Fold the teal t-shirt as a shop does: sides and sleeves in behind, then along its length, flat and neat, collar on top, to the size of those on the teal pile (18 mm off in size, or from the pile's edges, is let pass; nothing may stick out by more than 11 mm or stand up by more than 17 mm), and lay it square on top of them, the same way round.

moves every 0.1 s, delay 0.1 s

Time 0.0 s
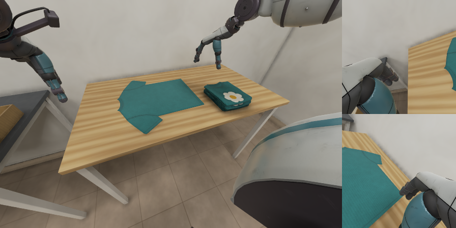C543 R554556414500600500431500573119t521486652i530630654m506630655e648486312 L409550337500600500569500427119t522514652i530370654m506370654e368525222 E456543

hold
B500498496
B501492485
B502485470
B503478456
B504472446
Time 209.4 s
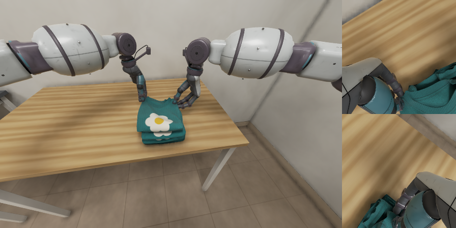C542 R513588370431572488570570513003t521545653i530568655m506568655e630526317 L468586377516578440507439421000t522446650i531428654m506438650e388523300 E490542

Rt500505500i500494499m500494500
Rt500506500m500494500
Rt500505499
Rt501516494i499487495m500495497
Rt503529488i498479491m501491494
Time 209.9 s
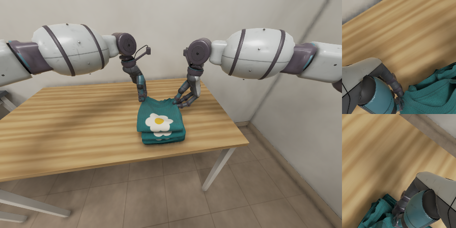C542 R513588370431571488570570513000t521547654i530565655m506562656e630526317 L468586377516578440507438421000t522446650i531428654m506438650e388523300 E490542

Rt504537483i498473488m501488493
Ri496475489m501489494
Ri494479490
Ri497478489
hold
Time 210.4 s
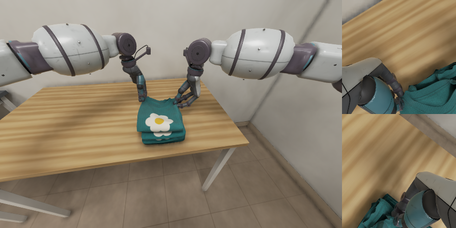C542 R513588370431571488570570513000t519549653i530560654m505561654e630526317 L468586377516578440507438421000t522446650i531428654m506438650e388523300 E490542

hold
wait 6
R501498501
R501497501
R501496502 L501500500
R501496502
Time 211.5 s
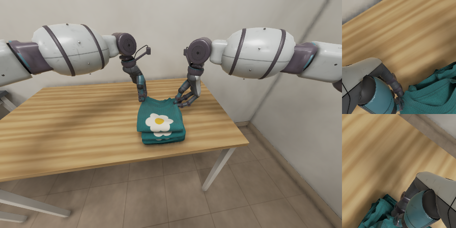C542 R514587370431571488570570513000t520549653i530561654m505561654e630526316 L468586377516578440507438421000t522446650i531428654m506438650e388523300 E490542

R501497503e499495500
R501499505
R501500506 L501500501
R502501506
R502500506
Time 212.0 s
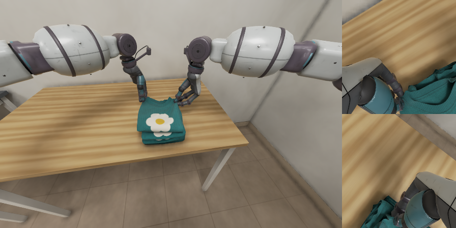C542 R514587373431571488570570513000t520549653i530561654m505561654e630525317 L469587377516578440507438421000t522446650i531428654m506438650e389524300 E490542

R501500505 L500499500
R501500505
R501500506 L501500500
R501500506 L501500500
R501500506 L501500500
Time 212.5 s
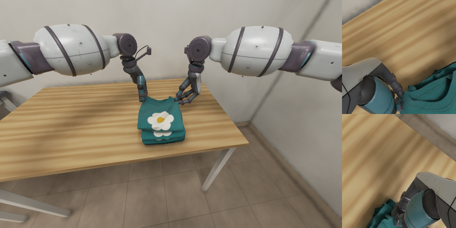C542 R515587376431571488570570513000t520549653i530561654m505561654e629525317 L469587377516578440507439421000t522446650i531428654m506438650e389524300 E490542

R501500505
R501500505
R501500503
hold
hold
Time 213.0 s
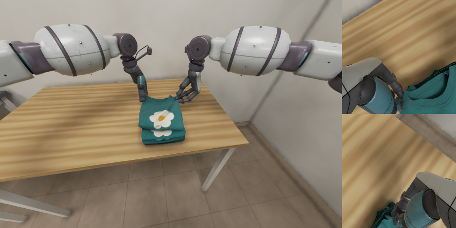C542 R515587378431571488570570513000t520549653i530561654m505561654e628526318 L469587377516578440507439421000t522446650i531428654m506438650e389524300 E490542

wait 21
R500501500499500502500 L500501500499500500500
R499501500499500504500 L499503500498500499500
R499502500499500504500 L498504500498500499500
R499501500499499504500 L497504500498500500500
R499501499499499504500 L497503500498501500500
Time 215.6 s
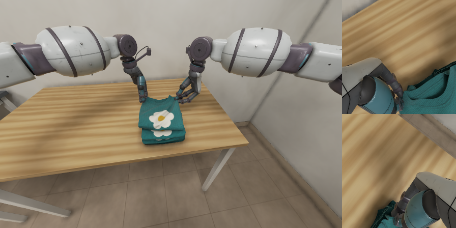C542 R515588378428568487567573513000t520549653i530561654m505561654e629527317 L469588377517577438507437423000t522446650i531428654m506438650e389524300 E490542

R499502499499500504500 L498504499497501499500
R498503499499500504500 L498504499
R498502499499500504500 L498504500498500500500e502498501
L498501500t502484494i499517494m500499501
Lt501499500i499508498m500494503
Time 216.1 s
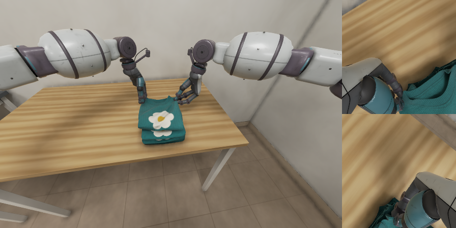C542 R514588378423562485561578512000t520550653i530561654m505561654e632530316 L468590377517574435506433426000t522446650i531428654m506438650e390525301 E490542

R500500500 L499499500t500511503i499499500m500489504
Li499500500m500492503
L500498500t500513502i499496500m500493502
Lt500505501i500498500m500498501
L500498500t500504500i500496500m500496500
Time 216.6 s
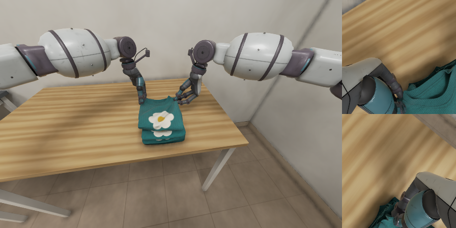C542 R514588378423562485561578512000t520550653i530561654m505561654e632530316 L467589377517574435506433426012t521459653i530426655m506427654e390525301 E490542

Lt500500499i500499500m500498500
L500498500t500503500i500496500m500495500
L500498500t500501500i500499500m500499500
L498497503499497500500t500504500i500496500m500496500
L496495506498495501500t500502500i500498500m500499500
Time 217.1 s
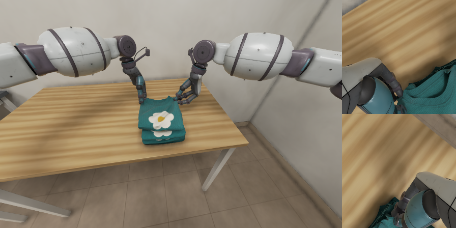C542 R514588378423562485561578512000t520550653i530561654m505561654e632530316 L467588377517574435506433426018t521461653i530423655m506423655e390525301 E490542

L495494507498494501500t500505500i500495500m500495500
L495495507498494501500t500502500i500499500m500499500
L495495507498494501500t500504500i500496500m500496500
L496495507499495502500t500504500i500496500m500496500
L498497504499497501500
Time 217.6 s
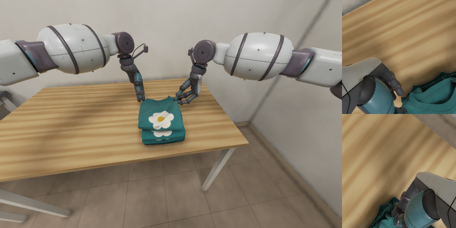C542 R514588378423562485561578512000t520550653i530561654m505561654e632530316 L465585381523572434516431430028t521466653i530418654m506418655e392523302 E490542

L500499501
hold
hold
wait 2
L492498498499494498500m500499500
L484497495497489496500t500501500i500499500
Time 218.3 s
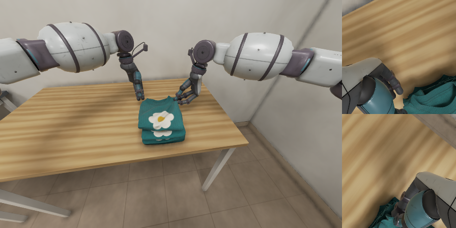C542 R514588378423562485561578512000t520550653i530561654m505561654e631530316 L465584381524571434517430431034t521469653i530415655m506415655e391524302 E490542

L480496493496487495500
L482497492496487495500e480502486
L485498491496488495500e480502485
L486498491496488495500t500501500i500499500m500499500e480503484
L487498490496487495500
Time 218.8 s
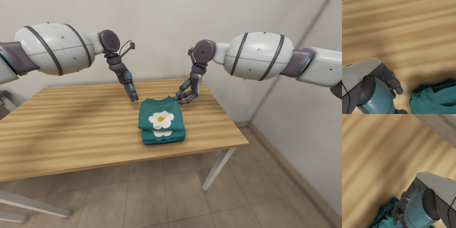C542 R514588377423562485561578512000t520550653i530561654m505561654e632530316 L456582377546564438526424441035t521470653i530414655m506414655e380525294 E490542

L487499488496487495500
L488500488496488495500
L490501488496488495500t501501500m500499500
L492501486496487495500
L492501485496487495500t500501500i500499500
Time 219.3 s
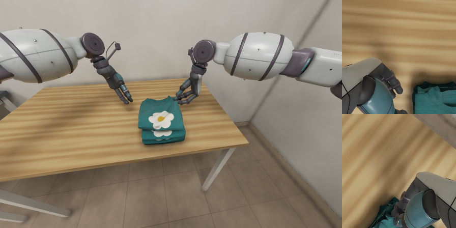C542 R514588378423562485561578512000t520550653i530561654m505561654e632530316 L451582371565555447532417454037t521471653i530413655m506413655e369528284 E490542

L493501485496488495500t500501500
L494503484496488495500e482503479
L496503483496487495500
L496503482496487495500t500501500i500499500m500499500
L497504481496488495500
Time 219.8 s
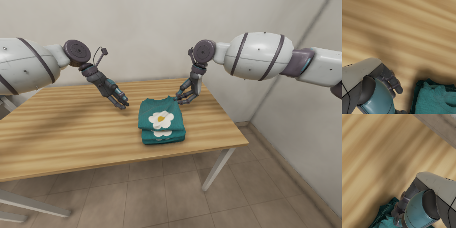C542 R514588378423562485561578512000t520550653i530561654m505561654e632530316 L449582363581545461534412468039t521472653i530412655m506412655e358531271 E490542

L499505480496488495500t500501500
L500505480496488495500
L501505479496487495500t500501500m500499500
L502506478496487495500e485503473
L503506477496488495500i500499500e486502473
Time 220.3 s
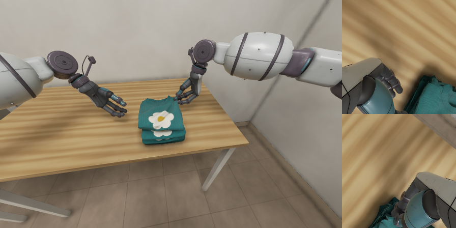C542 R514588378423562485561579512000t520550653i530561654m505561654e632530316 L449584353591535479532407482041t521473653i530411655m506411655e350534257 E490542

L504506476496488495500e487504473
L506508475496488495500t500501500e488505473
L507508475496488495500
L508508474496488495500t500501500i500499500m500499500
L509509473496487495500
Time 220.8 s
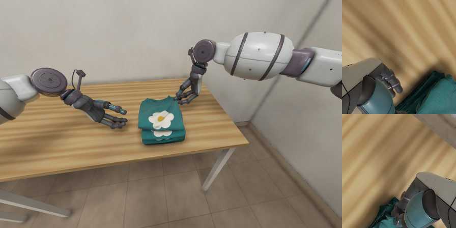C542 R514588378423562485561578512000t520550653i530561654m505561654e632530316 L452588340597526499526403496042t521473653i530410655m506411655e343537242 E490542

L509509475497488495500
L506505484498493497500
hold
hold
L500501501
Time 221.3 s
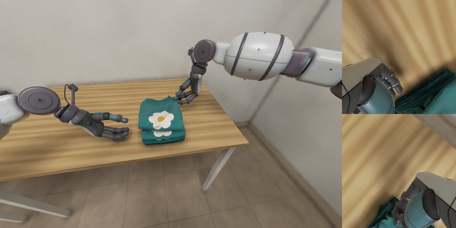C542 R514588378423562485561578512000t520550653i530561654m505561654e632530316 L456590333597521512520402503044t521474653i530410655m506410655e341538235 E490542

hold
hold
hold
hold
R501501500t505532487i498480491m501491495
R502501500t504520493i499489495m501496497
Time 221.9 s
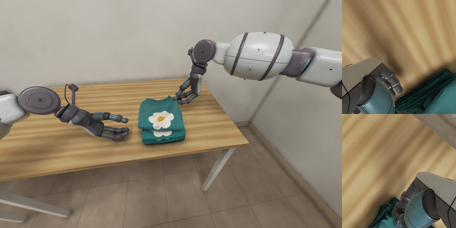C542 R514588378423562485561578512000t520550653i530561654m505561654e632530316 L456590332597521512520402503044t521474653i530410655m506410655e341538235 E490542

R502500500t502503498i500503499m501505499
Rt502501500i500504500m501503500
R501499501t502497500i499506499m500505500
R501499501i498504499m500504500
R501499500t502494500i499507499m500507500
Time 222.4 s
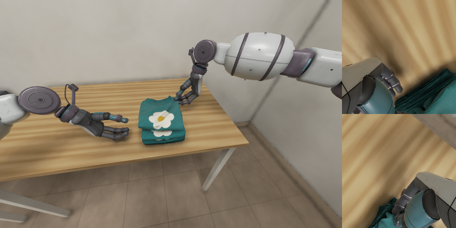C542 R515588378423562485561578512000t521548653i530568654m506567654e632530315 L456590332597521512520402503044t521474653i530410655m506410655e341538235 E490542

R501499500t500497500i500503500m500502500
R501499500t500495500i500504501m500504500
R502499500t499497500i500502501
R504499500t500494500i500505500m500506500
R507499501t500498500i500501500m500502500
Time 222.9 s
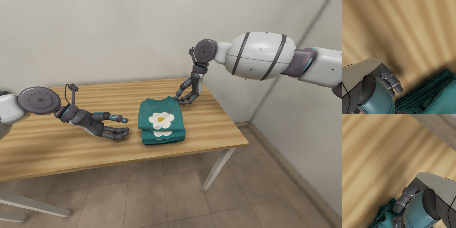C542 R515587378423562485561578512011t521542653i529574655m506574654e633530315 L456590332597521511520402503044t521474653i530410655m506410655e341538235 E490542

R508498501t500496500i500504500m500504500e505497496
R509498501t500498500i500502500m500502500e506495495
R508498501t500495500i500505500m500505500
R508500501t500494500i500506500m500506500
R505500501
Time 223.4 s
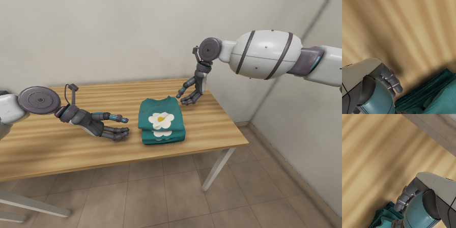C542 R520586378423562485561579512023t521536653i530580654m506580654e635529313 L456590333597521512520402503044t521474653i530410655m506410655e341538235 E490542

hold
hold
hold
R498491500501499499500 L500497500
R495481500501499498500 L501495501500500499500
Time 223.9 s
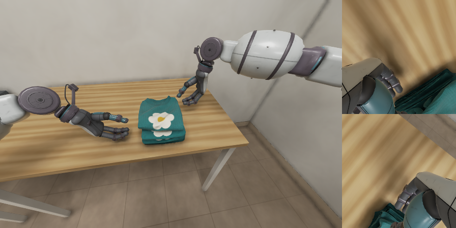C542 R521586378423562485561578512030t521533653i530583654m506584654e636529313 L456590332597521511520402503044t521474653i530410655m506410655e341538235 E490542

R492478499501498497500 L502494501500500498500
R490481499501498496500 L501495501500500498500
R488484499501498496500 L501495501500500498500
R486485499501498497500 L501495501
R484487498500498497500 L502494501501500499500
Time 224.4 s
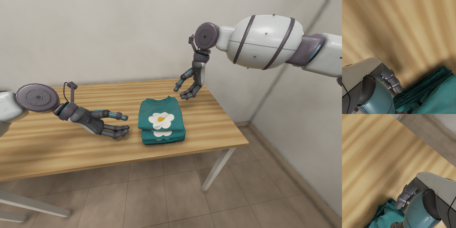C542 R515575378428567484565574516030t521533653i530584654m506584654e629523317 L456587333598518512517402503044t521474653i530410655m506410655e341538235 E490542

R483490497500498497500e483489510 L502494502501500498500
R481493497501498497500e484489509 L502494501
R479494497501498497500e482491510 L501494501500500498500
R477497496501498497500e479492511 L501494501500500498500
R475499496501499497500 L501495502500500498500
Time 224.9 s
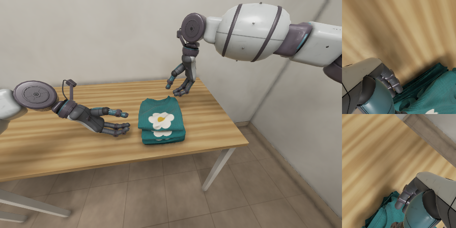C542 R506572377432571482568570519030t521533653i530584654m506584654e622519321 L457584334598515512515401502044t521474653i530410655m506410655e341538235 E490542

R473502495501499497500 L502495501
R471503494501498497500 L502494501500500498500e500497500
R469506494501498497500 L502494501e499496499
R467508494501498497500 L501494501501500498500
R465511493501498497500 L501495501
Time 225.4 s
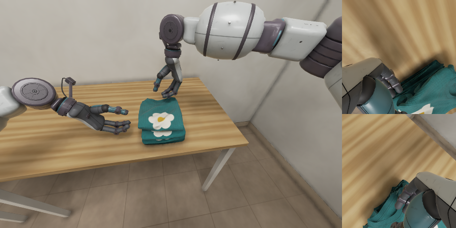C542 R489574373437576481572566522030t521533653i530584654m506584654e605516329 L458580334599511512511401502044t521474653i530410655m506410655e341537235 E490542

R463511493501498497500e466498513 L501494502500500498500
R462514492501499497500e463499512 L502494501
R463515493501499497500e463501511 L501495501500500499500
R477514495e476503507 L501495501501500498500
R492511498e493502502 L502494501
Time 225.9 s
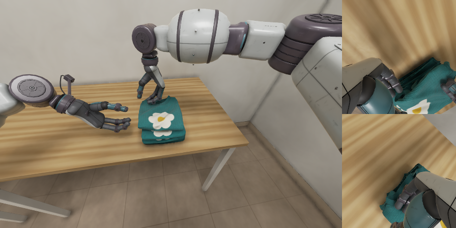C542 R471582369442579480575561525030t521533653i530583654m506584654e588516334 L459577335599508512508400501044t521474653i530410655m506410655e341537235 E490542

R501508501e502503500 L503494501500500498500
R502507500 L503494501
R501509500 L501495501500500499500
R499508500 L500494501500500498500
L500497501
